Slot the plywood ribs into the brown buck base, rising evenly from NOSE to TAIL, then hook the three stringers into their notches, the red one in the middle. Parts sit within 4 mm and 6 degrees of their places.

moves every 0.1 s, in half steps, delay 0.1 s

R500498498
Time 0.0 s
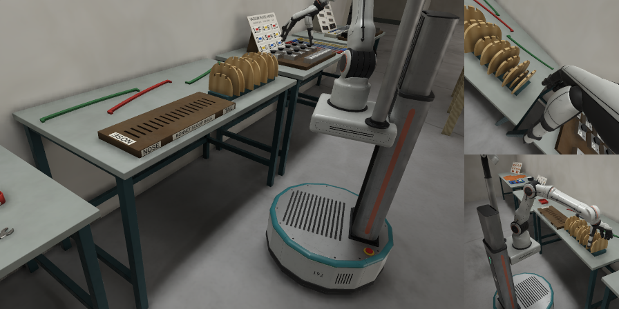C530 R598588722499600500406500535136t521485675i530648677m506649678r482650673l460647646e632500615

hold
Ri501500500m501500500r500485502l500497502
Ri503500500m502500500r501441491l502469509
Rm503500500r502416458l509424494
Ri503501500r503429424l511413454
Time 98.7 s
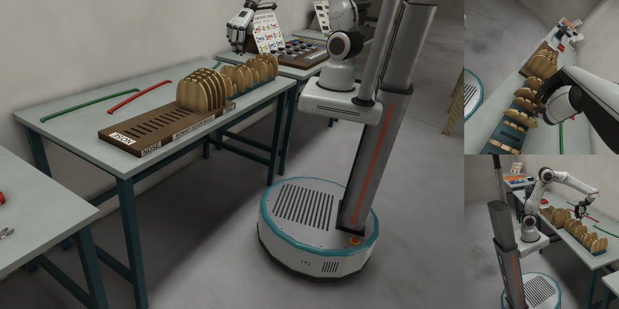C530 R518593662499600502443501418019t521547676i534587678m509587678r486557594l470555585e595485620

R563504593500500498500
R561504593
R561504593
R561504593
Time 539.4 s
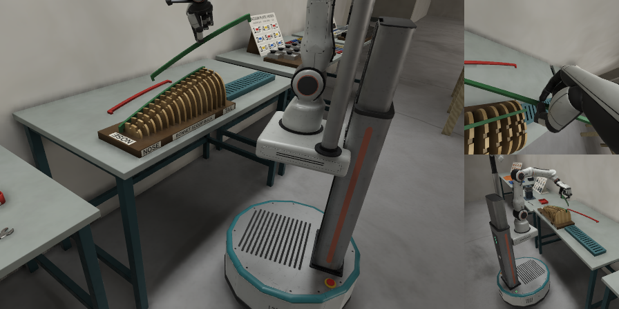C530 R469574600518597514473491596000t524552655i526577657m510564589r485561580l469559572e569498532

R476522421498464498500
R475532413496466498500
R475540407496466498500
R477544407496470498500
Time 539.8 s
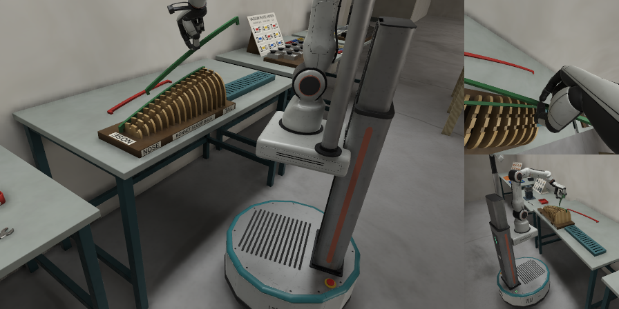C530 R463580580516597518445494583000t524552655i526577657m510564589r485561580l469559572e575497530

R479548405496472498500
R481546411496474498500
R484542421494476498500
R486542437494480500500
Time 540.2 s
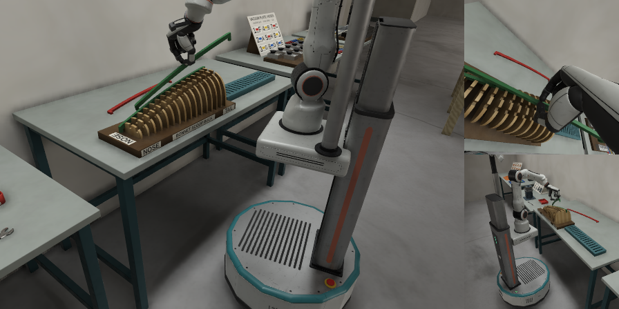C530 R458590560515597521428496570000t525552655i526577657m510564589r485561580l469559572e575497530

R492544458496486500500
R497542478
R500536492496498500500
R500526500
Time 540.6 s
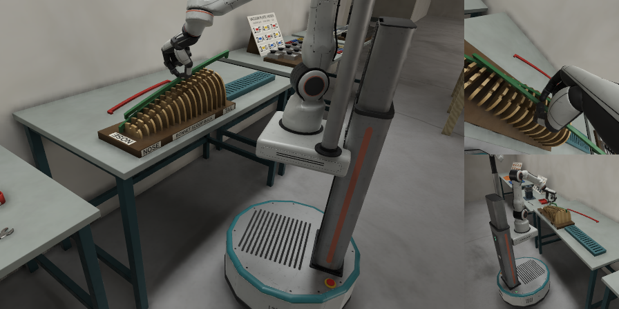C530 R456599552513597521423497564000t526551656i526577656m510564589r485561580l469559572e572497530

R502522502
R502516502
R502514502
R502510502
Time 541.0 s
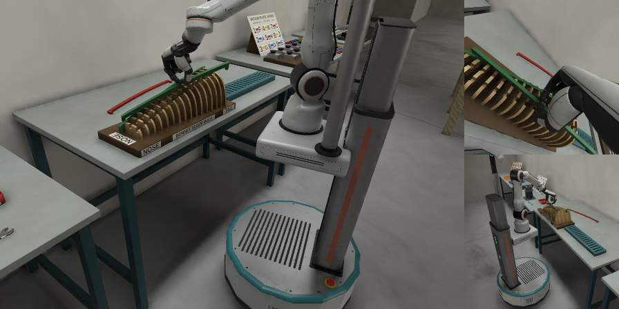C530 R456604552513597520423498563000t526551656i526577656m510564589r485561580l469559572e570498530

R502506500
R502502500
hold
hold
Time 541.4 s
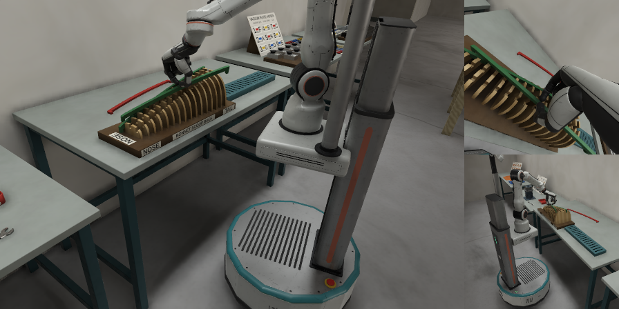C530 R456606552513597520423497563000t526551655i526576656m510564589r485561580l469559572e569498530

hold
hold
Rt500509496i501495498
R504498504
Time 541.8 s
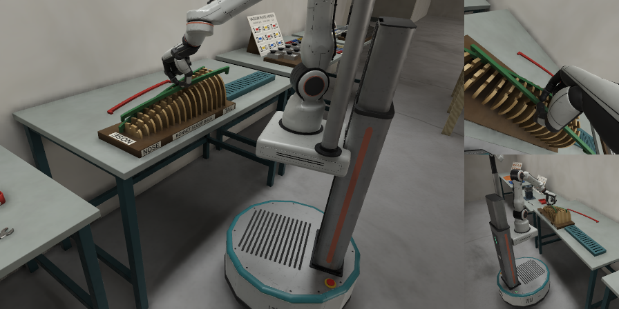C530 R456606552513597520423497563000t526552655i526576656m510564589r485561580l469559572e569498530

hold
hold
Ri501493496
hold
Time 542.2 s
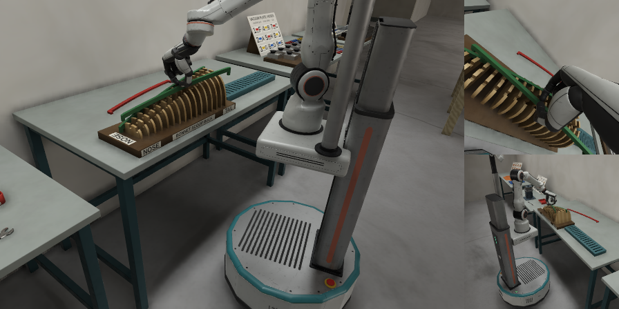C530 R456606552513597520423498563000t526553655i526578657m510564589r485561580l469559572e570498530

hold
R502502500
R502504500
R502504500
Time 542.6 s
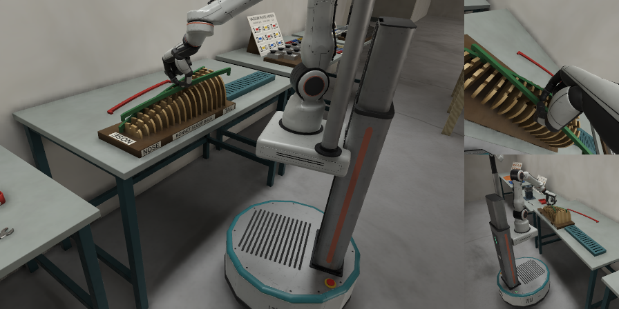C530 R456606552513597520423498563000t526553655i526578657m510564589r485561580l469559572e570498530

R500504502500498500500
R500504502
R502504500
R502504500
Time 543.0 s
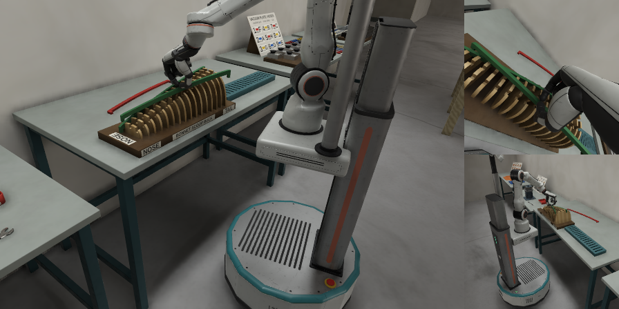C530 R456607553513597520422498563000t526553655i526578657m510564589r485561580l469559572e569498530

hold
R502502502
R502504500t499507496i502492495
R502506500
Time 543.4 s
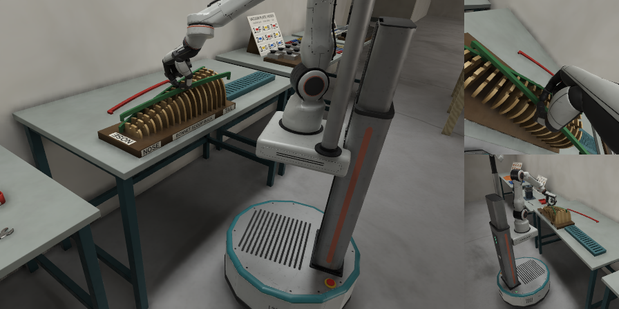C530 R456608552513597520422497563000t526553655i526578657m510564589r485561580l469559572e569498530

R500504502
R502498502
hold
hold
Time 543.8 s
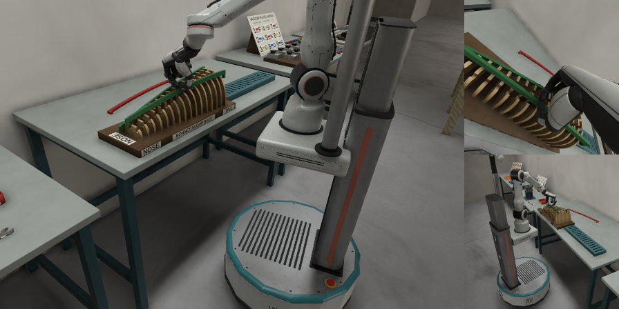C530 R456608552513597520422497563000t525553654i527578657m510564589r485561580l469559572e568498530

hold
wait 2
Rt500504499i500496498
Rt500501500i500499500
Rt500499500i500501500
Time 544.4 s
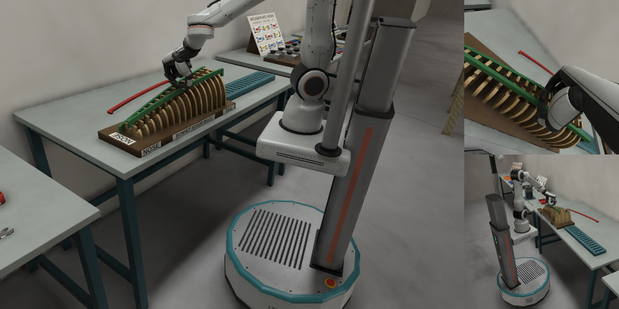C530 R456608552513597520422498563000t525552655i526578657m510564589r485561580l469559572e569498530

Rt500498500i500502500
Rt500497500i500503500
Rt500497500i500504500
Rt500492500i499509500m500498506r500497504l501498503
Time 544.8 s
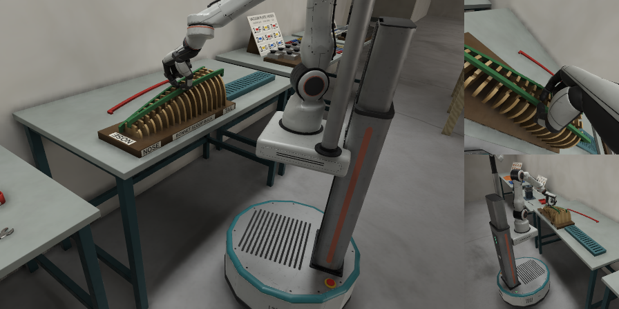C530 R456608552513597520422498563002t525550655i526581657m510564589r485561580l469559572e569498530

Rm500497510r501496505l501496505
Rt500496500m499497511r500498509l501497508
Rt500500499m499500509r500499506l501499504
Rt500501500m499501506l501500503
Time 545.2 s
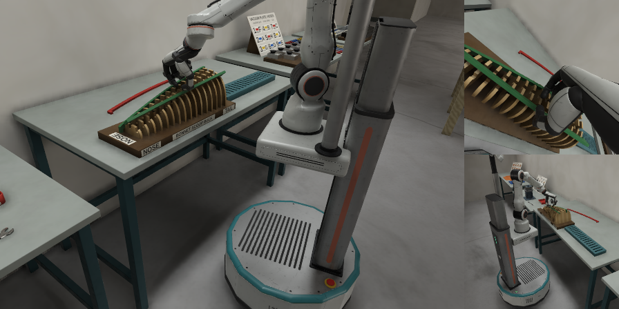C530 R456608552513597520422498563010t524544655i525588657m509561601r486558588l469556580e569498530

Rt500501500m500500503r500500503l501500502
R500502502500506500500m500500503r500500503
R500504502500512500500r500500503l500500503
R500506502500516500500r500500503
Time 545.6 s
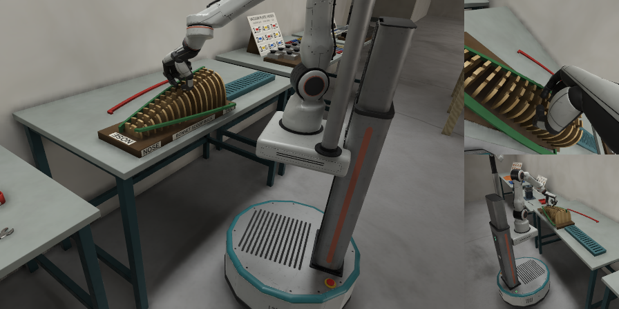C530 R456609553514597519424498565009t524545655i525589657m509561605r486557591l470555582e568498530

R502508504500518500500l500500503
R502508504500516500500
hold
hold
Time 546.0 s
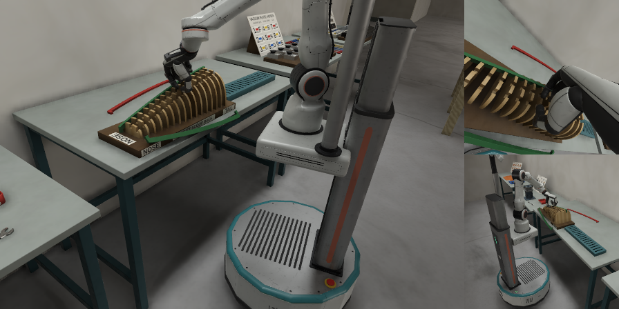C530 R456611553515597518432497574009t524545655i525589657m509561605r486558594l469555585e563498529

hold
hold
hold
hold
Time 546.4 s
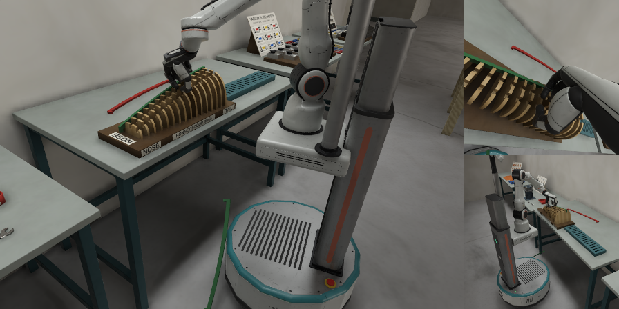C530 R456610553516597518432497574009t524545655i525589657m509561605r486558594l469555585e563498529

hold
hold
hold
hold
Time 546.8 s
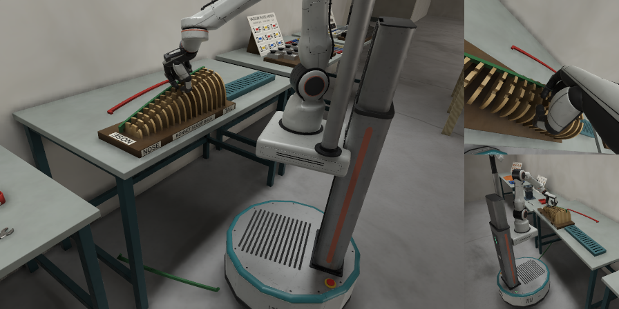C530 R456610553516597518432497574009t524545655i525589657m509561605r486558594l469555585e563498529

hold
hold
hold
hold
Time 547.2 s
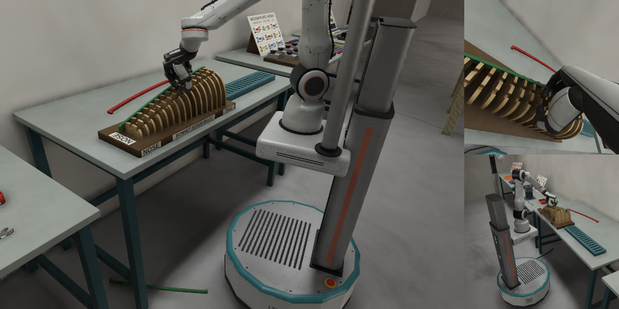C530 R456610553516597518432497574009t524545655i525589657m509561605r486558594l469555585e563498529

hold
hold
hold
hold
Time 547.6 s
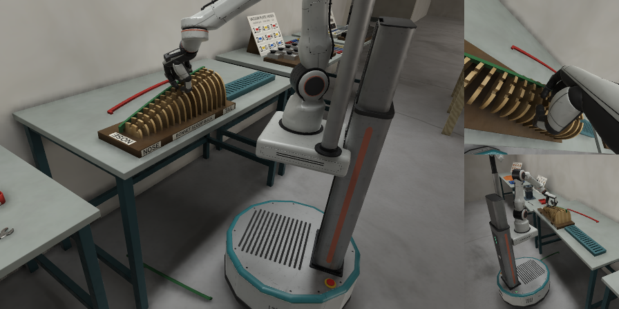C530 R456610553516597518432497574009t524545655i525589657m509561605r486558594l469555585e563498529

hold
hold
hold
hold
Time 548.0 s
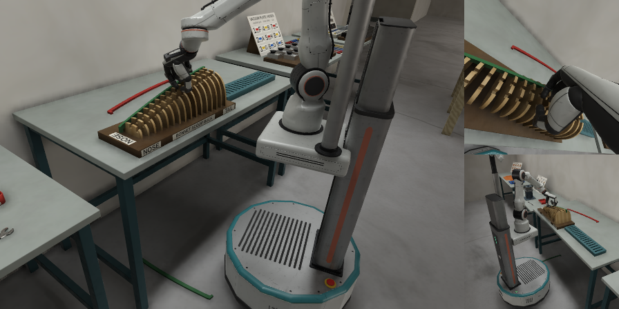C530 R456610553516597518432497574009t524545655i525589657m509561605r486558594l469555585e563498529

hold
R502480500t500497500i499503499
R502460500
R502442502t500498500
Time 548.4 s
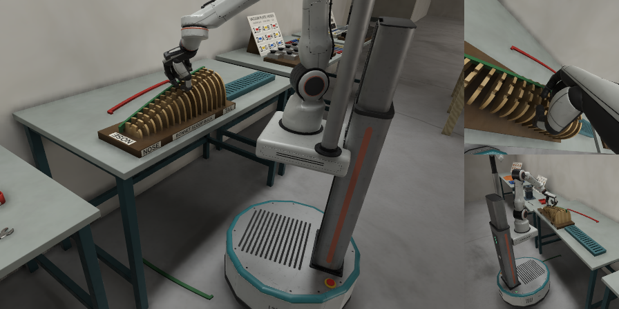C530 R456608553516597518432497574011t524543655i525590657m509562606r486558594l469555585e564498529

R502432502
R500434502
R500446502
R502470502
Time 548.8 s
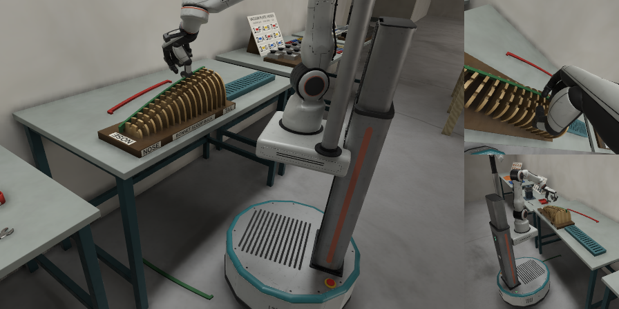C530 R456594553515597518432497573013t524542655i525591656m509562606r486558594l469555585e570498530

R502490500
R502500500500500498500
hold
hold
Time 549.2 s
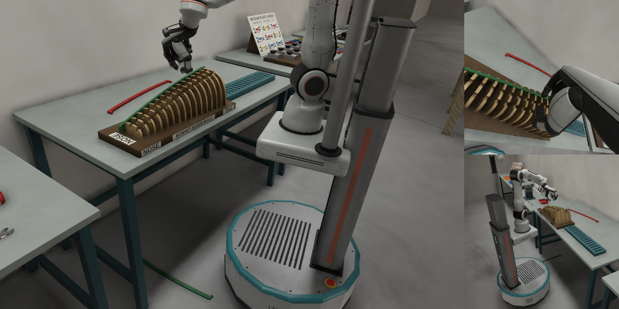C530 R456592553516597518432498573013t524542655i525592656m509562606r486558594l469555585e571498530

hold
B496500500
B488500500
B480500500
B472501500
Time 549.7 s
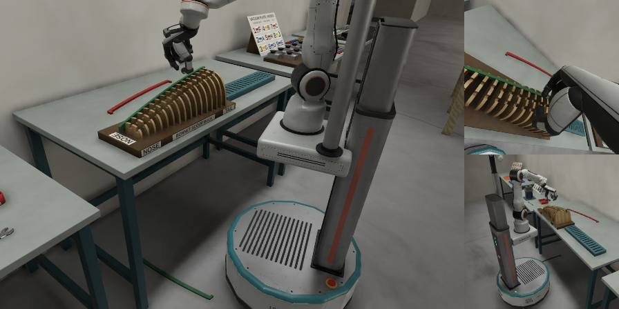C530 R458592552517597517432498573013t524542655i525592656m509562606r486558594l469555585e573498529

B464501500
B457501499
B451500499
B446500500
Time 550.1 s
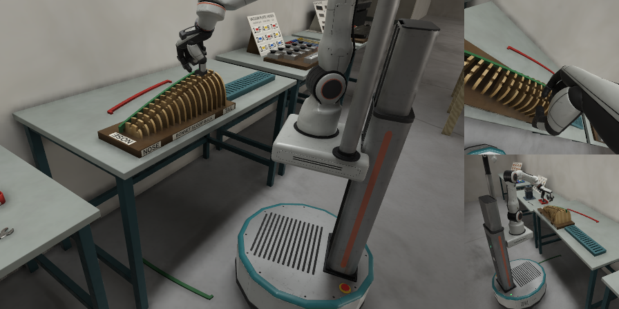C530 R475592545516597517432498574013t524542655i525592656m509562606r486558594l469555585e592498521

R502498502 B441501500
B436502500
B434501500
B432501499
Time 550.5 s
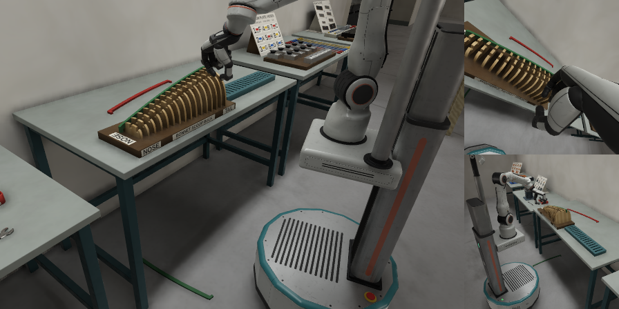C530 R497592537516597517432498574013t524542655i525592656m509562606r486558594l469555585e611498514

B432501499
B431501500
B431501500
B434501499
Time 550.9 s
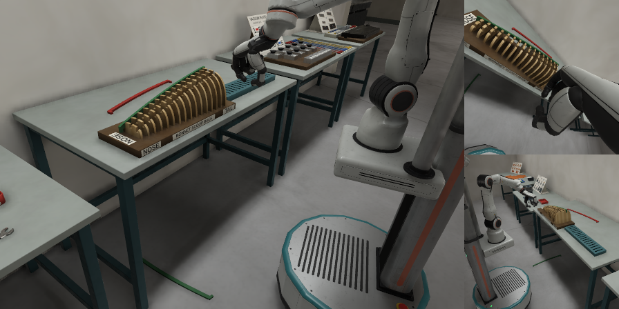C530 R525592526516597517432498574013t524542655i525592656m509562606r486558594l469555585e639498503

B437501499
B441501500
B446501500
B452501500
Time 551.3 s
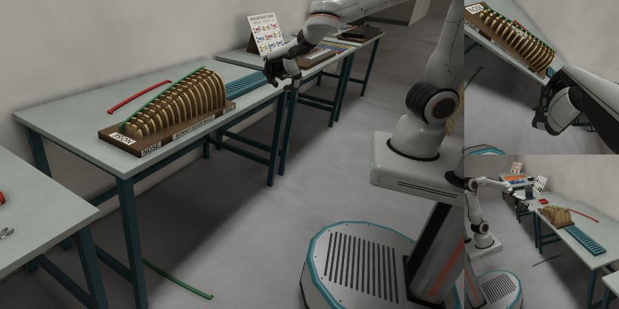C530 R551592515516597517433498574013t524542655i525592656m509562606r486558594l469555585e665498492

B459501500
B465500500
B473500500
B481500500
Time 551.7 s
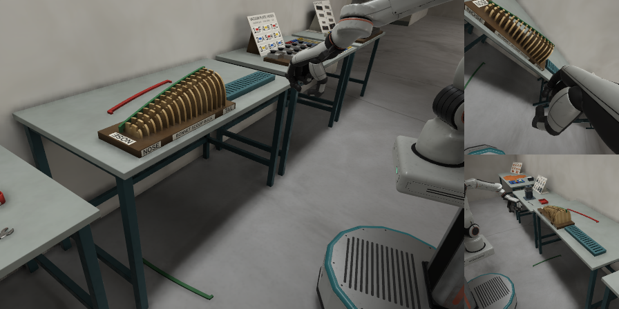C530 R569592508516597518433498574013t524542655i525592656m509562606r486558594l469555585e683498485

B489501500
hold
hold
hold
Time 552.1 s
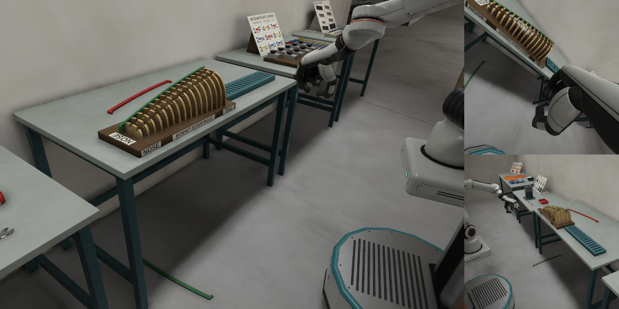C530 R574592506516597518433498574013t524542655i525592656m509562606r486558594l469555585e688498483

hold
hold
hold
R500500502
R494502502
